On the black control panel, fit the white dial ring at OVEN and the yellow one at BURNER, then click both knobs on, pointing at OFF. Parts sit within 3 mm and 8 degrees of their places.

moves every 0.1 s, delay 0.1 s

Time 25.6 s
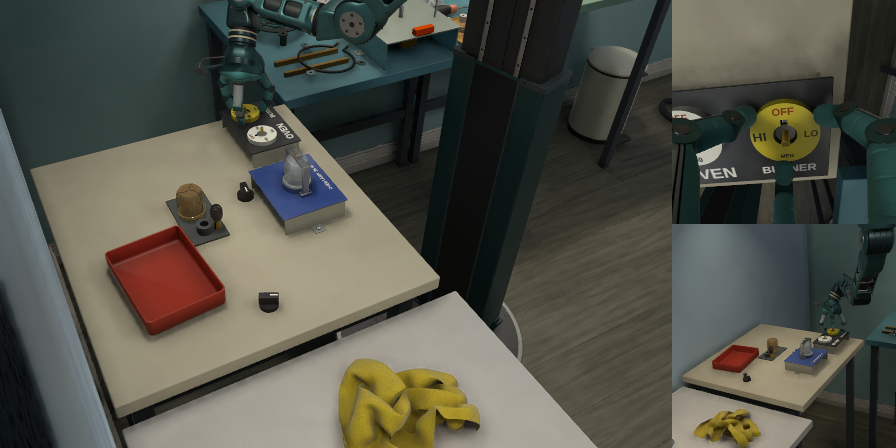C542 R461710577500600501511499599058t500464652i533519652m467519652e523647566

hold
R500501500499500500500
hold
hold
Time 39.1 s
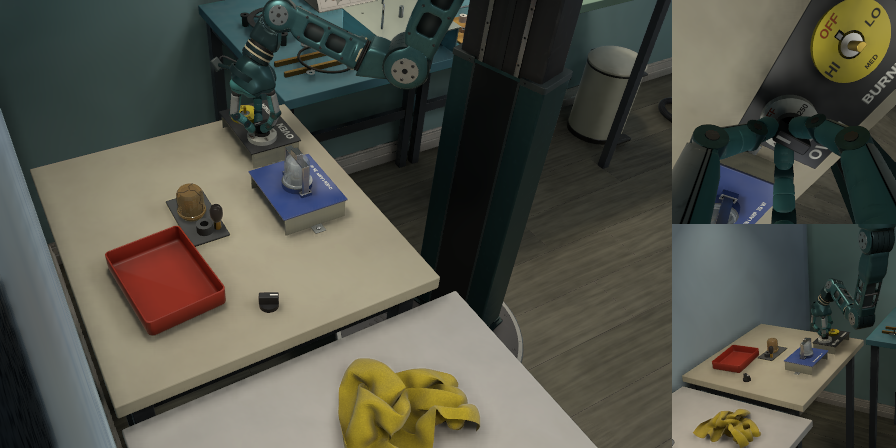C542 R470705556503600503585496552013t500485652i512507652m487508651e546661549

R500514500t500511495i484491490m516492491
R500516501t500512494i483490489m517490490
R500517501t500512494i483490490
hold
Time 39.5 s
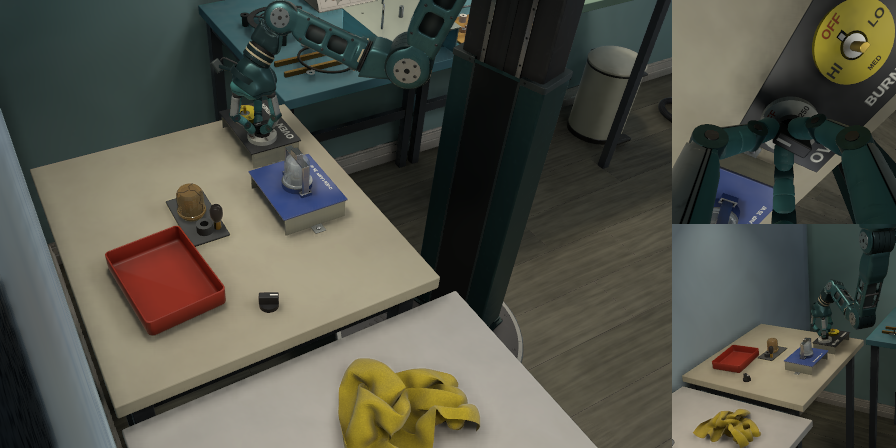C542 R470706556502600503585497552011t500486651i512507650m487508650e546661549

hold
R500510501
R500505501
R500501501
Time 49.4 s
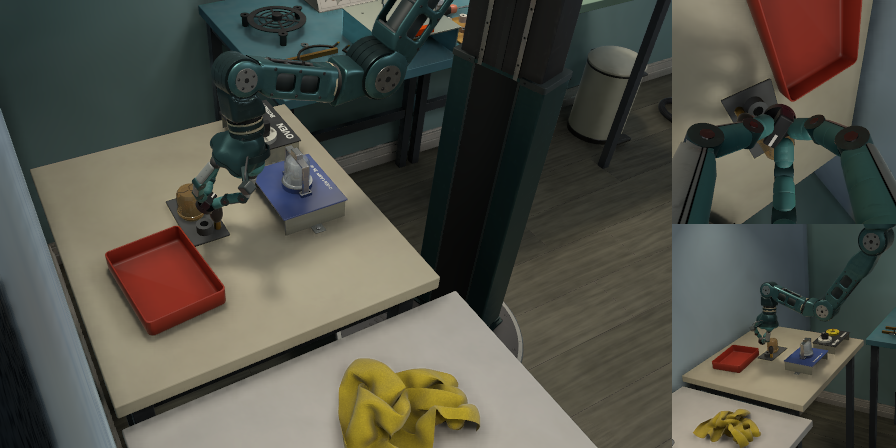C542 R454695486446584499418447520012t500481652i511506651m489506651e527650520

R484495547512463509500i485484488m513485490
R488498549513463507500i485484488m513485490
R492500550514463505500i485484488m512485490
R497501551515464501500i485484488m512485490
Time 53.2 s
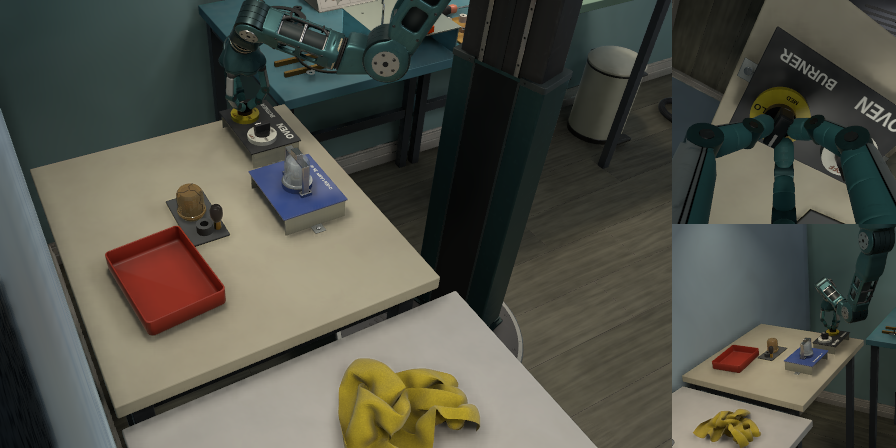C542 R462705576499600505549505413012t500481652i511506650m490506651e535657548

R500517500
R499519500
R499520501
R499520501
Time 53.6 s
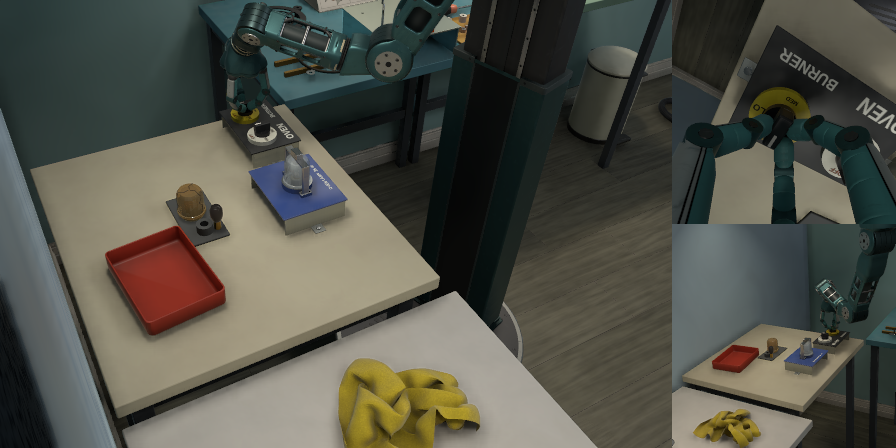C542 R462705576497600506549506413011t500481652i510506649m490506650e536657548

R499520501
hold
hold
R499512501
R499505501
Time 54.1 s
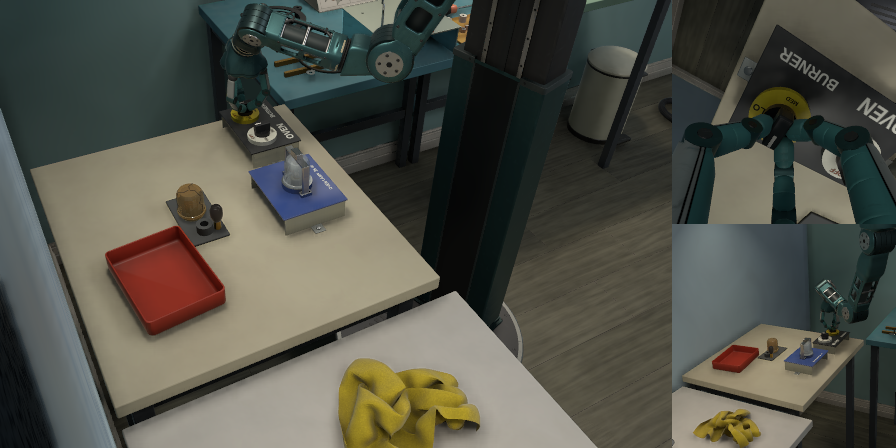C542 R462705575497600506549506413011t500481652i509505649m491505650e536657548

R499500501
R499497501499499499500
hold
R500498501
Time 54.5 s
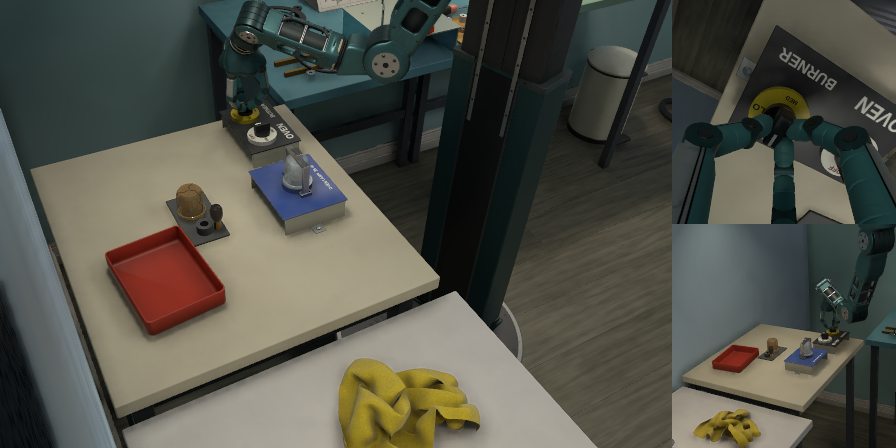C542 R462705576499600504549504413011t500481652i509505650m491505650e536658548

hold
hold
R499499501t500511495i490494494m510494494
R499500501t500499500i499500500m500500501
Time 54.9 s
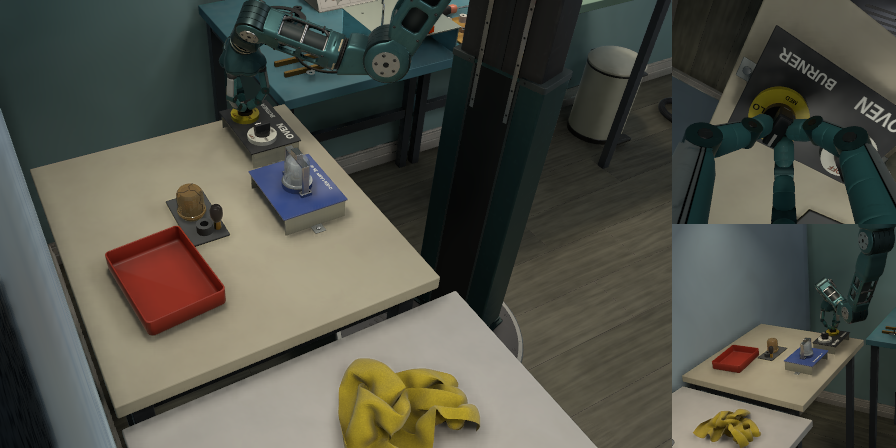C542 R462705576499600504550504413011t500480652i509505650m491505650e536658548

Ri501500500m499500500
Rt500498500i501501499m499501499
R499501501t500498500i501501499m499501499
R499501502i502501499m498501499
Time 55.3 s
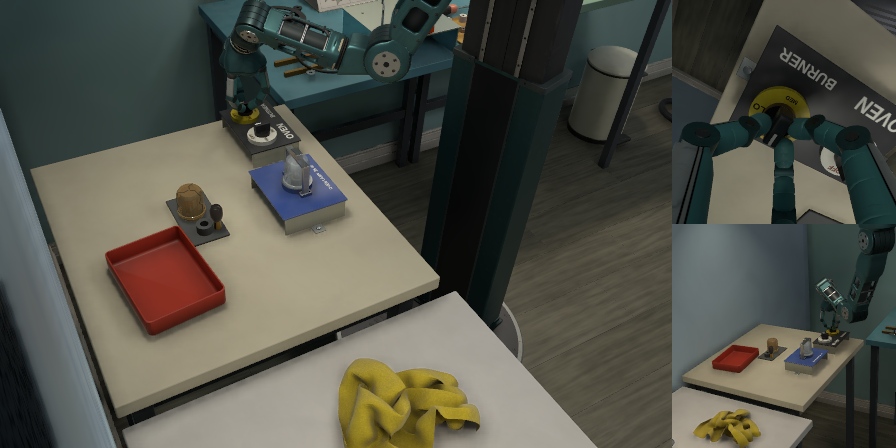C542 R462705576499600504550504413016t500478652i512507650m489507650e536657548

Rt500495500i509505501m491505501
R499500503t500497500i511507502m488507502
Rt500499500i513507502m487507502
Ri510506502m494504501
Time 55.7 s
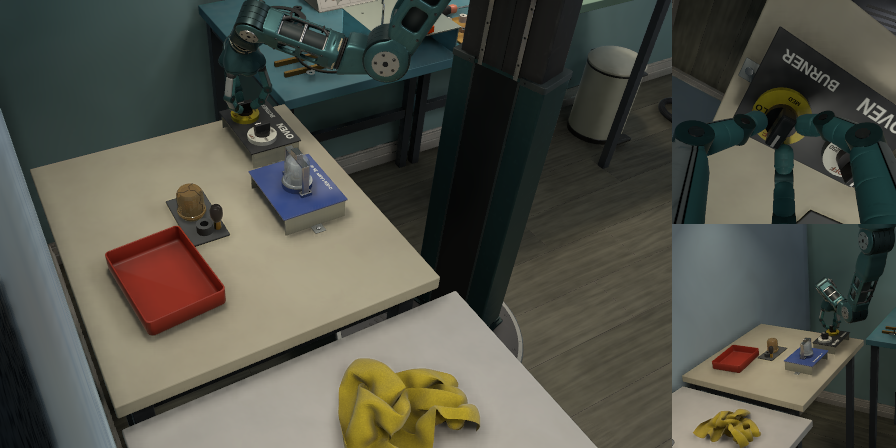C542 R461705576499600504550504413034t500474652i521512652m478513652e535657549

Ri503502501m499500501
Ri498499500
Ri496498500m502499500
hold
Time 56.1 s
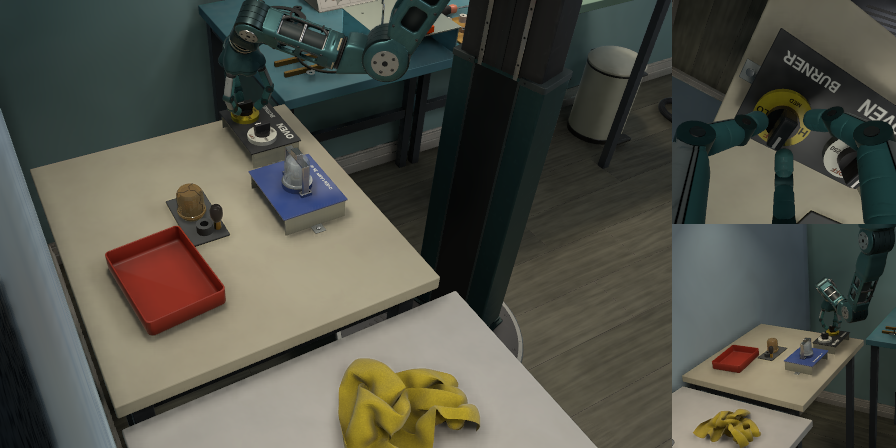C542 R461705576499600504550504413036t500475652i524514652m477513653e535657549

R500498500t500493500i504502500m495503500
R500495500t500488500i510506500m490506500
R500490500t500486500i512507500m488507500
R500484499
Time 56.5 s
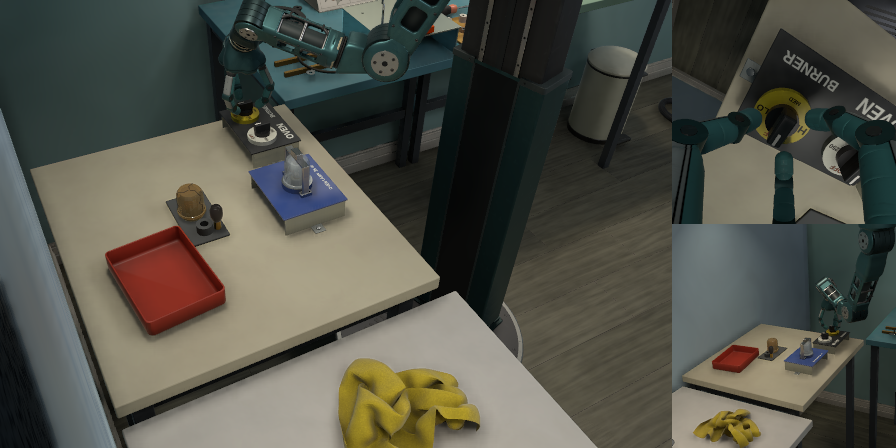C542 R461704576499600504550504413050t500466653i528516652m471516653e535657549

R500478500
R500474500
R500471500
R500469500
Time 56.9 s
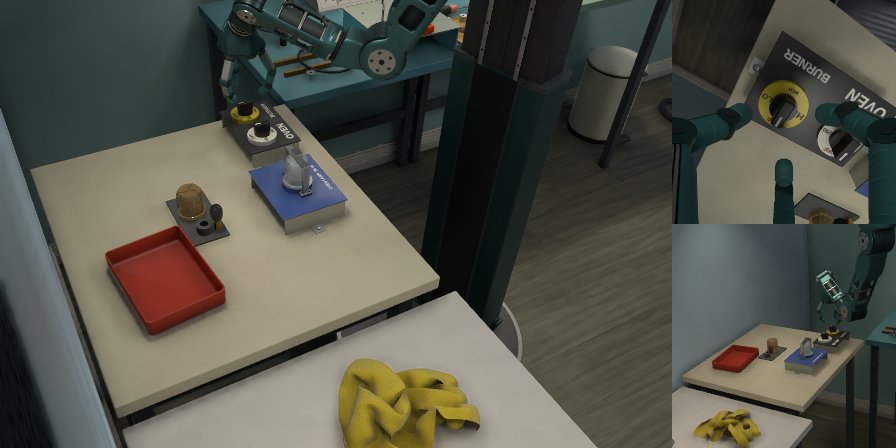C542 R461694576499600504550504413064t500460653i535520652m465520652e534657549

R500471500
R500475500
R500483500
R500492500
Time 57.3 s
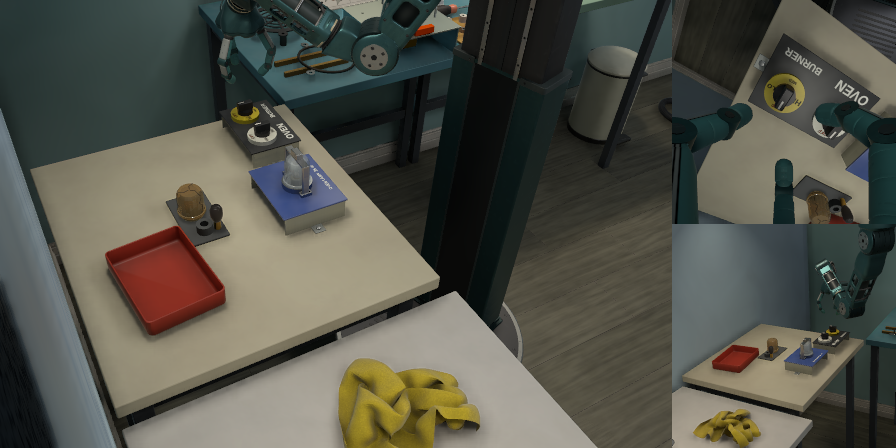C542 R461682576499600504550504413064t500460653i535520652m465520652e529654550

hold
hold
hold
hold
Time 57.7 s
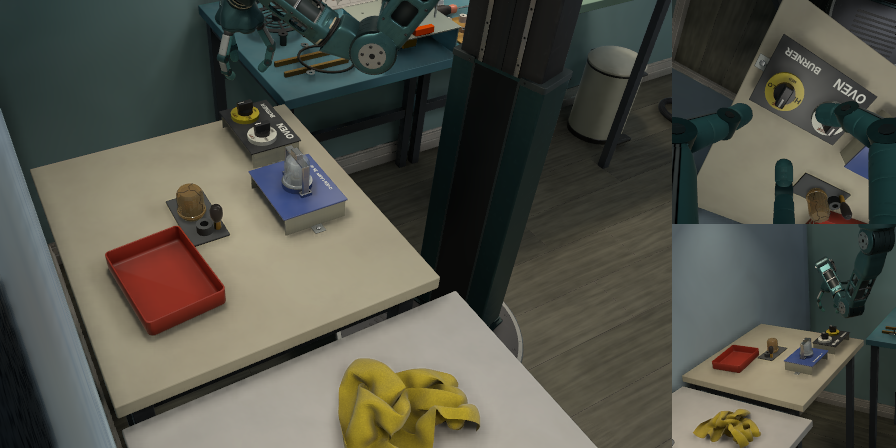C542 R461681576499600504550504413064t500460653i535520652m465520652e529654550

hold
hold
hold
hold
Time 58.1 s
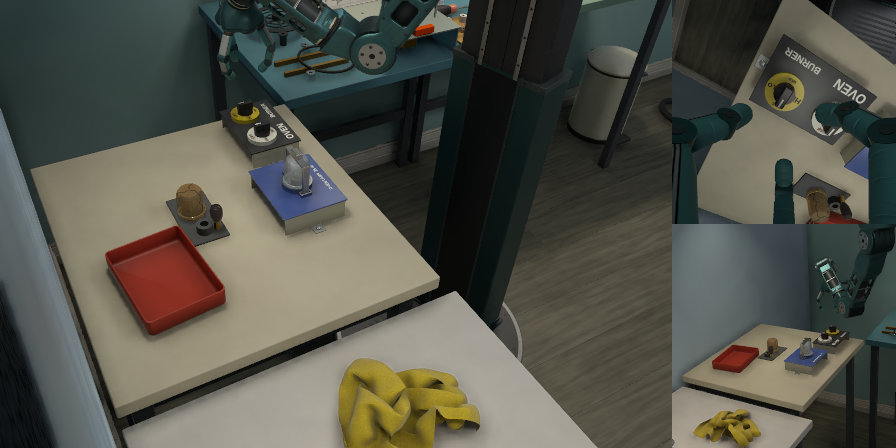C542 R461681576499600504550504413064t500460653i535520652m465520652e529654550

done
